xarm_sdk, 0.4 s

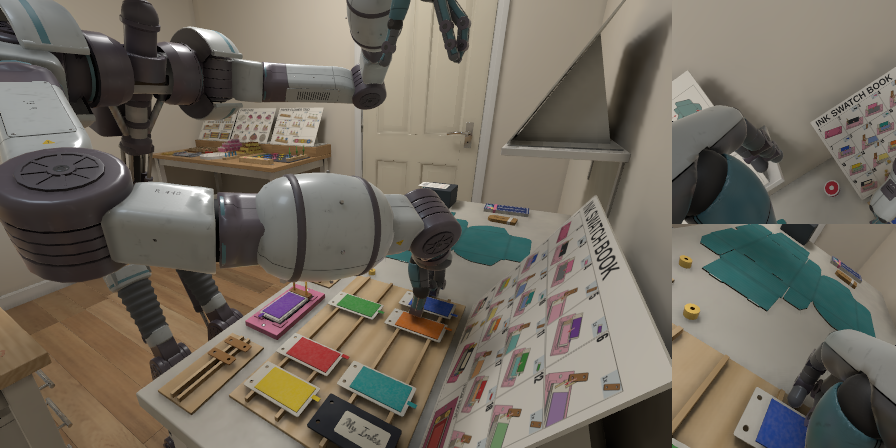R 748 117 13, 0 0 -100, 0 100 0, 33, tips 22 22 139, 23 95 141, 9 55 93. L 659 240 496, 0 0 -100, -100 0 0, 119, tips 22 14 152, 30 -130 154, 6 -130 154. Base. Camera 905 -455 412, -51 78 -36, 84 54 -2
right.set_servo_cartesian([748.4, 117.5, 13.0, -179.8, -0.1, 180.0])
right.set_gripper_position(235)
right.move_thumb(22.5, 21.6, 138.7)
right.move_index(23.4, 95.4, 141.0)
right.move_middle(8.7, 54.6, 93.3)
left.set_servo_cartesian([658.7, 240.1, 495.8, 180.0, -0.1, -90.0])
left.set_gripper_position(850)
left.move_thumb(21.5, 13.6, 151.9)
left.move_index(29.9, -129.7, 153.6)
left.move_middle(5.8, -130.2, 154.5)
base.move(0.0, 0.0, 0.0)

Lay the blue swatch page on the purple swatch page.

right.set_servo_cartesian([748.4, 116.3, 9.1, -180.2, -0.2, 179.9])
right.set_gripper_position(200)
right.move_thumb(23.7, 25.1, 133.6)
right.move_index(24.4, 91.4, 135.0)
right.move_middle(8.7, 54.4, 93.6)
left.set_servo_cartesian([659.8, 239.6, 495.7, 179.9, -0.1, -90.0])
base.move(0.1, 0.1, 0.0)
